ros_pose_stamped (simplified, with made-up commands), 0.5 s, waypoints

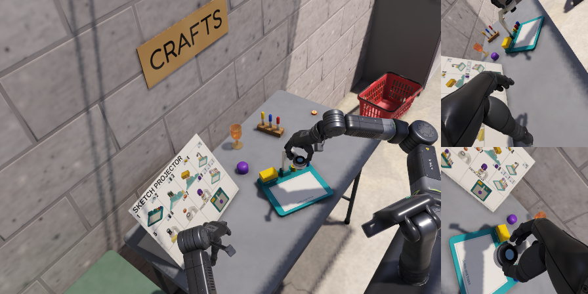R 532 -307 214, 0 -1 -100, 98 20 0, 44, tips 15 17 124, 24 75 125, 6 77 125, -10 41 63, -22 40 56. L 563 138 173, 0 0 -100, -26 97 0, 96, tips 15 12 123, 21 -106 124, 4 -106 125, -13 -107 122, -28 -104 102. Base. Camera 74 576 1277, 49 -51 -70, -78 -62 -10
right_pose: {position: {x: 0.5319, y: -0.3066, z: 0.2143}, orientation: {x: 0.633, y: 0.774, z: -0.001, w: 0.003}}
right_gripper: {position: 0.0438}
right_thumb: {thumb_x: 0.0154, thumb_y: 0.0173, thumb_z: 0.1241}
right_index: {index_x: 0.0238, index_y: 0.0755, index_z: 0.1253}
right_middle: {middle_x: 0.0064, middle_y: 0.0767, middle_z: 0.1255}
right_ring: {ring_x: -0.0099, ring_y: 0.0410, ring_z: 0.0635}
right_little: {little_x: -0.0218, little_y: 0.0397, little_z: 0.0565}
left_pose: {position: {x: 0.5628, y: 0.1382, z: 0.1726}, orientation: {x: 0.129, y: -0.992, z: -0.002, w: 0.001}}
left_gripper: {position: 0.0960}
left_thumb: {thumb_x: 0.0151, thumb_y: 0.0120, thumb_z: 0.1231}
left_index: {index_x: 0.0211, index_y: -0.1057, index_z: 0.1242}
left_middle: {middle_x: 0.0040, middle_y: -0.1062, middle_z: 0.1253}
left_ring: {ring_x: -0.0125, ring_y: -0.1069, ring_z: 0.1216}
left_little: {little_x: -0.0281, little_y: -0.1044, little_z: 0.1022}
base: {forward: 0.0000, left: 0.0000, turn_left: 0.000}

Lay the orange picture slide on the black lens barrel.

right_pose: {position: {x: 0.5316, y: -0.3087, z: 0.2357}, orientation: {x: 0.633, y: 0.774, z: -0.001, w: 0.004}}
right_gripper: {position: 0.0555}
right_thumb: {thumb_x: 0.0154, thumb_y: 0.0116, thumb_z: 0.1241}
right_index: {index_x: 0.0238, index_y: 0.0825, index_z: 0.1253}
right_middle: {middle_x: 0.0062, middle_y: 0.0821, middle_z: 0.1255}
right_ring: {ring_x: -0.0098, ring_y: 0.0398, ring_z: 0.0660}
right_little: {little_x: -0.0217, little_y: 0.0397, little_z: 0.0593}
left_pose: {position: {x: 0.5629, y: 0.1383, z: 0.1724}, orientation: {x: 0.129, y: -0.992, z: -0.002, w: 0.001}}
base: {forward: 0.0000, left: -0.0001, turn_left: 0.000}
